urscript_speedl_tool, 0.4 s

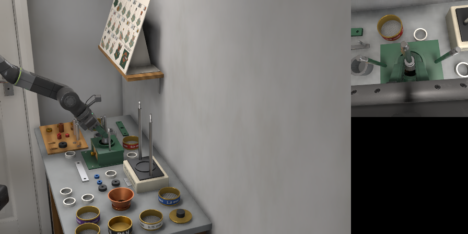R -276 875 1731, 57 79 23, 38 0 -93, 18. Base. Camera 989, 1 42 91, 100 -2 0

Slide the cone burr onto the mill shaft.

speedl(in_tool([-0.001, 0.000, 0.001, 0.00, -0.01, 0.00]), a=5)
rq_move(120)
set_base([0.000, 0.000, 0.000])
